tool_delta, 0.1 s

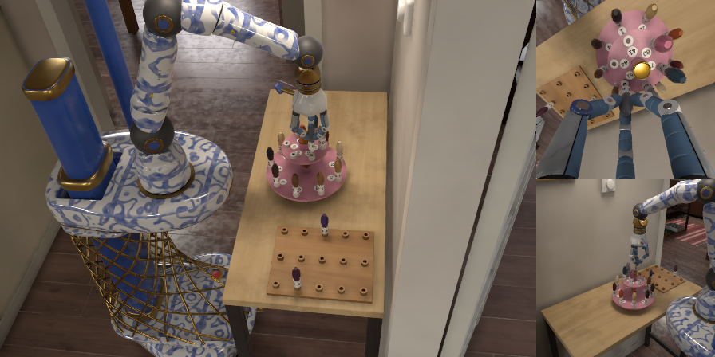R 24 1024 1117, 1 100 0, 90 -1 43, 14, tips 0 -15 146, 14 8 146, -12 7 146. Base. Camera 2070, -6 73 68, 100 9 0

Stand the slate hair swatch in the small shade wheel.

R500500500500500500486t500508496i490493495m510495495 B500500500
